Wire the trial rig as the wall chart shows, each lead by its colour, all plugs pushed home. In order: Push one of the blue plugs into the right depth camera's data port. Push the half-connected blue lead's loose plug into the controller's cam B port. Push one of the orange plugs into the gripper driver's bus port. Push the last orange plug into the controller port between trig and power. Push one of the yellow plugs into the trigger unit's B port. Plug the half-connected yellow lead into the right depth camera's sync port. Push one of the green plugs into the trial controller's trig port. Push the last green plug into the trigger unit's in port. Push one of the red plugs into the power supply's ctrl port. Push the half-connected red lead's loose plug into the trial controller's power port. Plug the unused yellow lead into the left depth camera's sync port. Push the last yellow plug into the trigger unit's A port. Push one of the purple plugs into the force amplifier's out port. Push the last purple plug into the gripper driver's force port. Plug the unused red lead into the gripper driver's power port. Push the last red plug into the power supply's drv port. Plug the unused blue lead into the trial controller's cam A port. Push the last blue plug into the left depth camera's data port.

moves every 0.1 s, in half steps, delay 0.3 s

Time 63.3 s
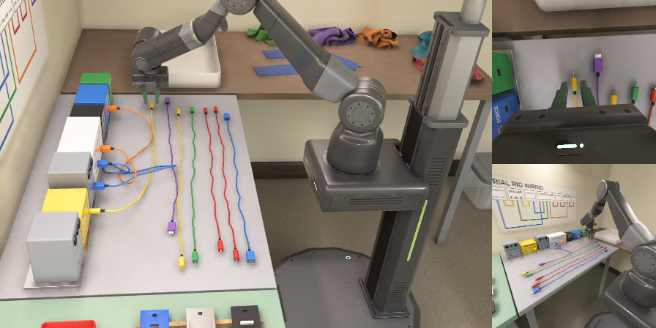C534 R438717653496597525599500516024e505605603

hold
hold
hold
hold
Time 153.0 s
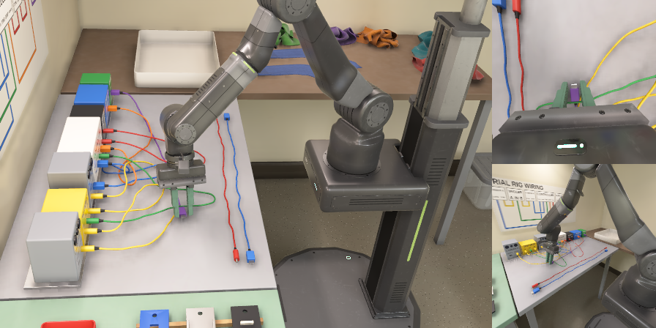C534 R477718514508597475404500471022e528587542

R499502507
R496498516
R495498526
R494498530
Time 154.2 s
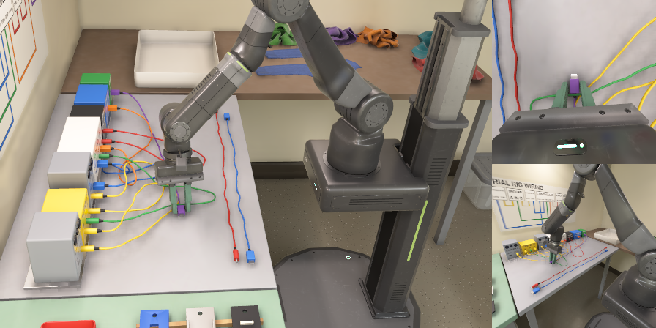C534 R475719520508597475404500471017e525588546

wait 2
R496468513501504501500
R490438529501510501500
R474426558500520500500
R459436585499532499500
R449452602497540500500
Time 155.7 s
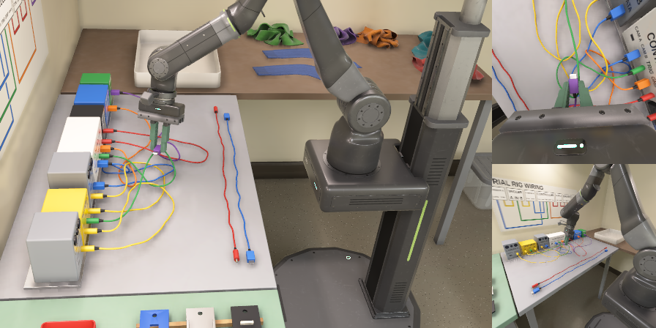C534 R453699565491596474406501535016e527580573

R455496619500556503500
R455498619500554500500
R455498619500552500500
R456500621500550503500
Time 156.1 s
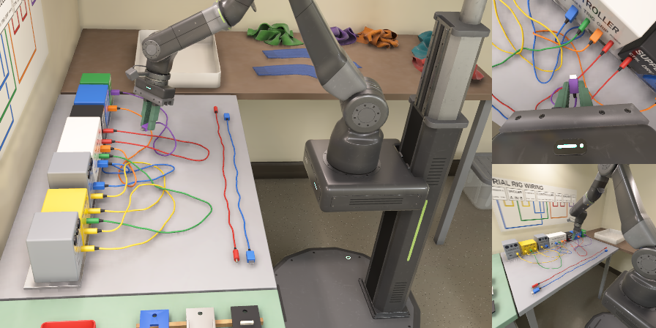C534 R442698590480596479429500570016e523583584

R456500621500548503500
R453502618501544501500
R453512612501540501500
R451532591501530501500
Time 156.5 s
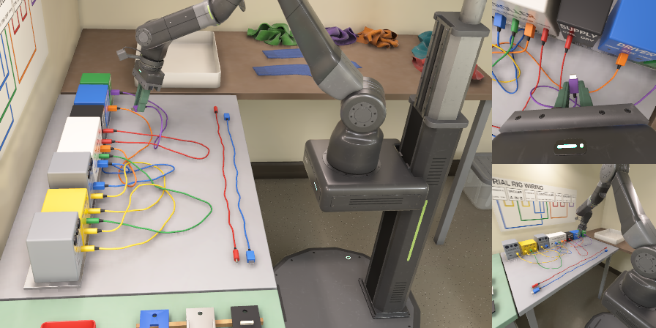C534 R432698617472595487461501592016e517589595

R451550564501520501500
R456554533501510501500
R463544507
R479522497
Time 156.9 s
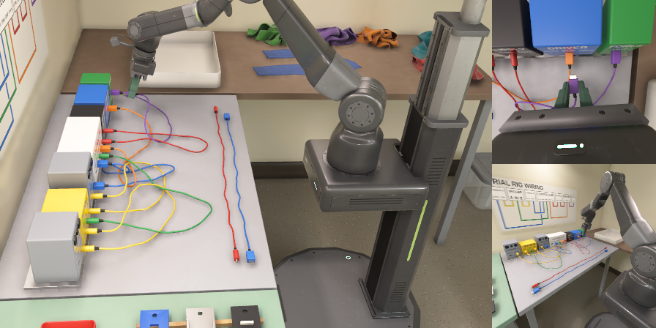C534 R422703639470595495486501599016e508602604

R493506496
hold
hold
hold
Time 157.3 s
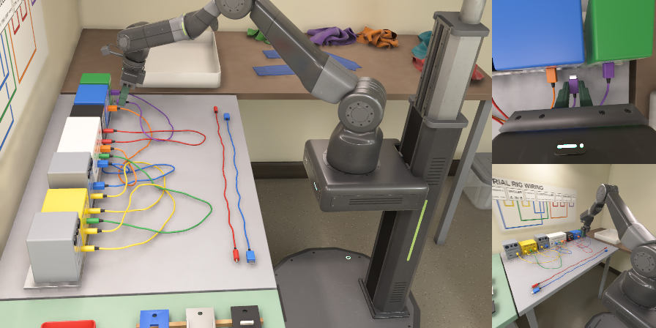C534 R415711641470595496489500599016e504609605

hold
R503498497
R503498494
hold
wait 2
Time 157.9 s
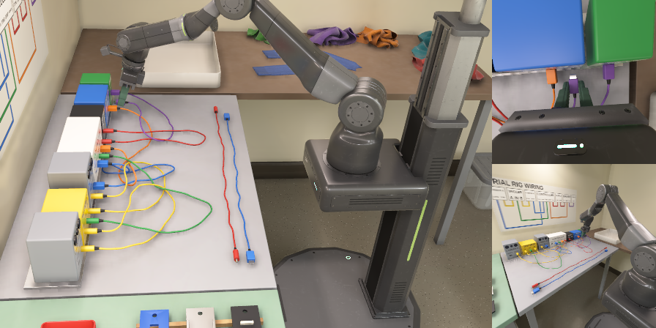C534 R415711641470595496489500599016e504608605

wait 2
R499498499
R496498499
R491498497
R491498497
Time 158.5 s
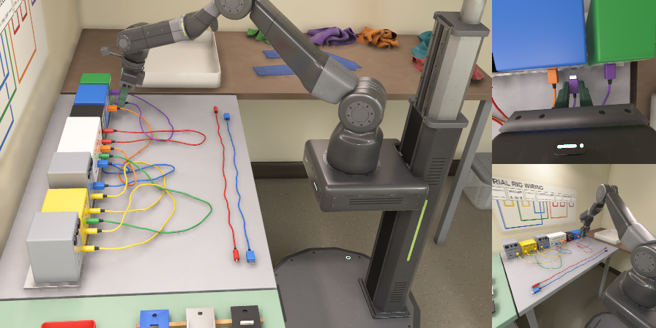C534 R415711641470595496489500599016e504609605

R491498497501500501500
R491496497
R490496496
R490498496
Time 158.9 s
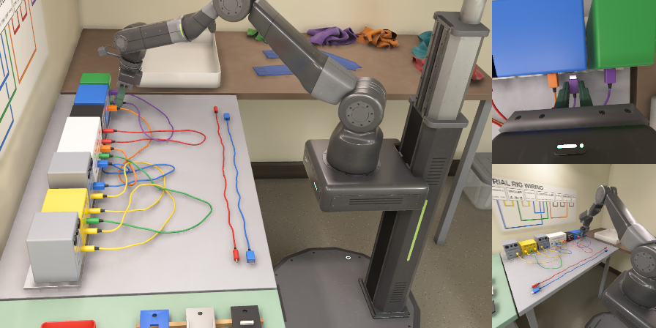C534 R413711641469595497489500599016e503610604

R489498498
R486498498
R483498498
R483498498
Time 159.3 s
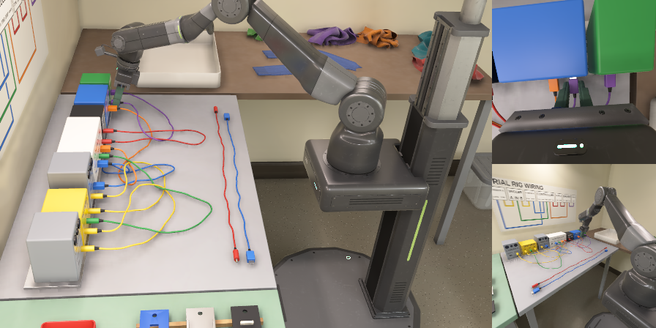C534 R411711640470595497489500599016e501612604

hold
R499498499
R500498500
R501498499500500503500
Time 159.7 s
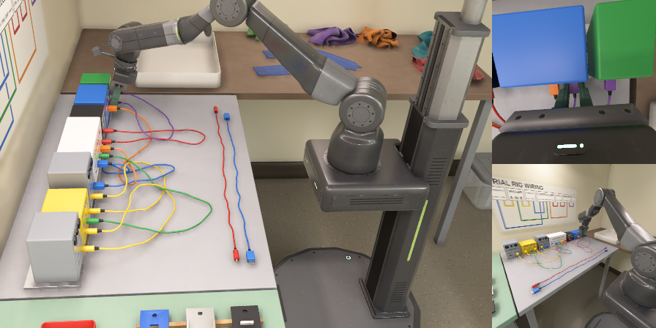C534 R410711640471596497489500599016e501613604

hold
hold
R501498499499500501510
hold
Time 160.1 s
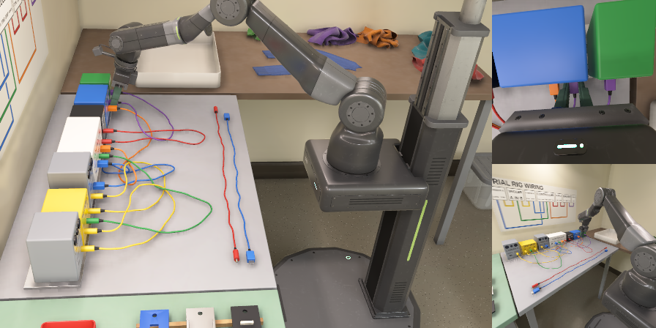C534 R410711640470595497489500599016e501612604

hold
hold
hold
hold
hold
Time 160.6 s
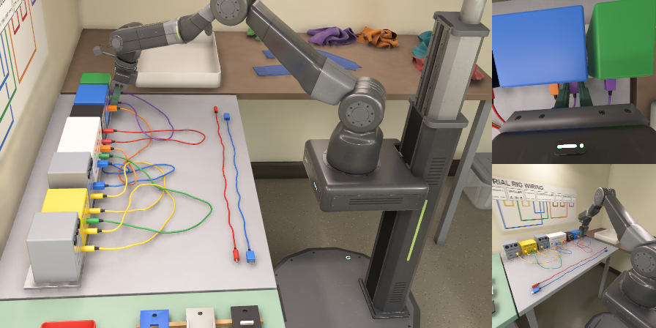C534 R410711640469595496489500599024e501612604

hold
R501484499
R507468501500502500500
R537452504500512500500
R574448509501524499500
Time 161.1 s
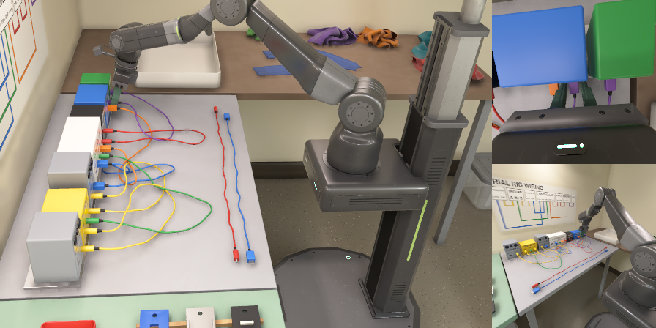C534 R409710640469595496489500599026e501612604

R600460513501542499500
R607480514500556497500
R604492515500560497500
R598494515500562497500
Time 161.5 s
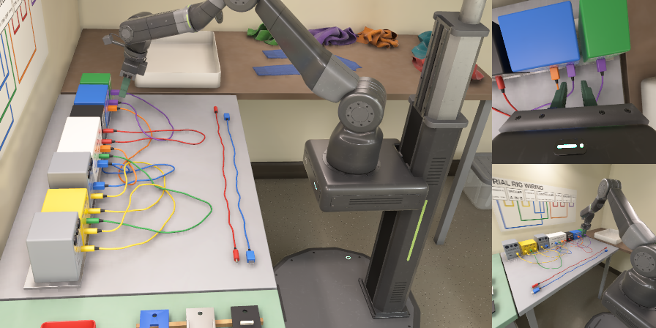C534 R423701642469595502507500600026e511598602

R594496513500562497500
R591498514500562497500
R591502514499562499500
R592504512499562499500
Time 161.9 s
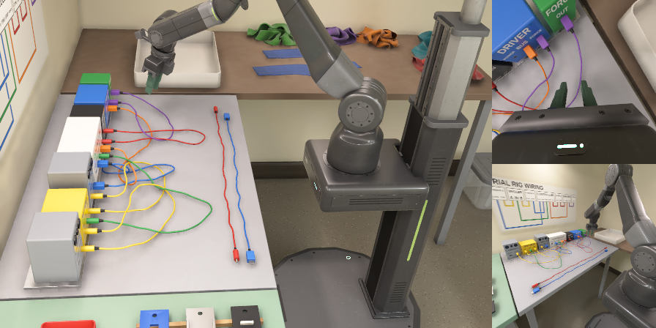C534 R444700646475596514550500587026e522587600

R594504513499562499500
R598508512499562499500
R604516512499562499500
R605524513499558499500
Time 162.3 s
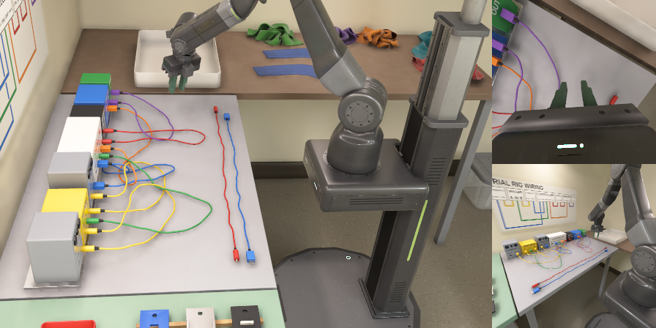C534 R463701649484596523583501555026e529581599

R595534512499544499500
R577536508499530499500
R545524504
R517506499
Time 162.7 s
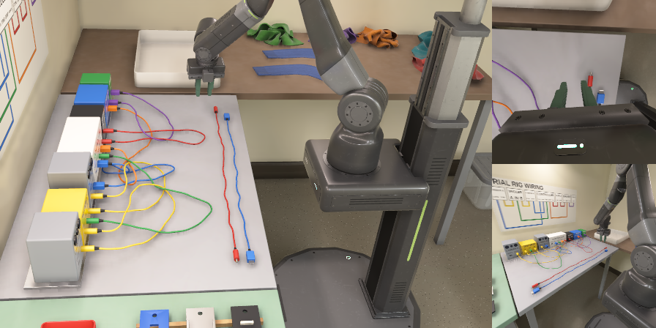C534 R484706652495597526598500518026e534578601

hold
hold
hold
hold
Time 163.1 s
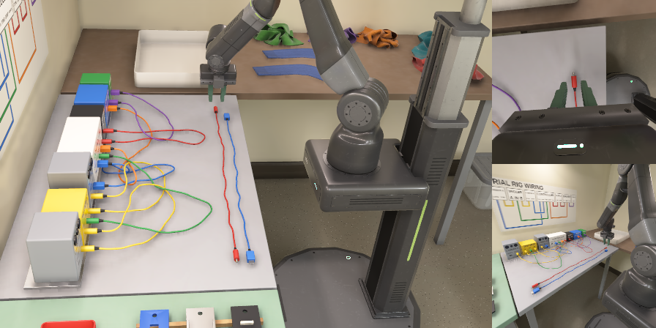C534 R490709652497597525599500512026e534579603

R500500500
hold
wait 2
R503514500500502500500
R504528498
